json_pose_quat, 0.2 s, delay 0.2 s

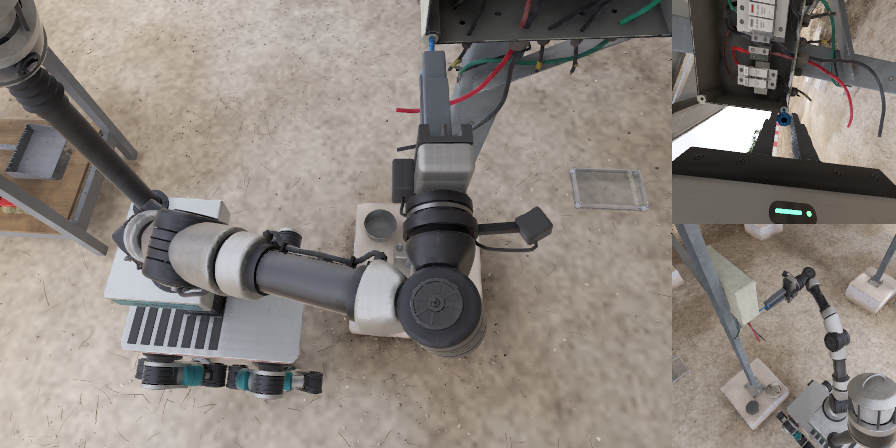R 526 56 1119, -2 100 0, 4 0 -100, 23. Camera 465 -306 1498, -8 41 -91, 100 8 -5
{"arm": {"position": [0.526, 0.056, 1.119], "rotation": [0.707, -0.707, -0.023, -0.005], "gripper": 0.023}}

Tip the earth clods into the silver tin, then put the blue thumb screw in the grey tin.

{"arm": {"position": [0.526, 0.055, 1.118], "rotation": [0.682, -0.686, 0.172, 0.188], "gripper": 0.038}}
